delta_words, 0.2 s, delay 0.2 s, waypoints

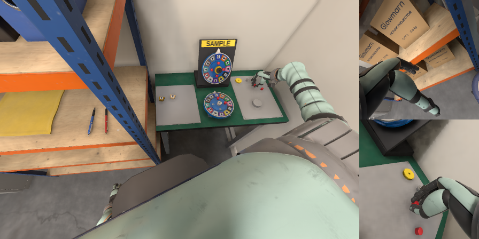R 457 566 518, 0 100 0, -36 0 93, 4, tips 14 30 104, 20 44 105, 5 48 105. L -281 822 -46, 0 100 0, 42 0 -91, 81, tips 13 10 103, 18 -89 104, 3 -90 105. Base. Camera 904, 4 89 45, 100 -4 0

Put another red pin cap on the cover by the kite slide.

R left 40 up 50 near 30 ccw 20 close 4t500508498i499497499m500494497 L left 1 down 1 tipaway 0t500500500m500500500 B500501501
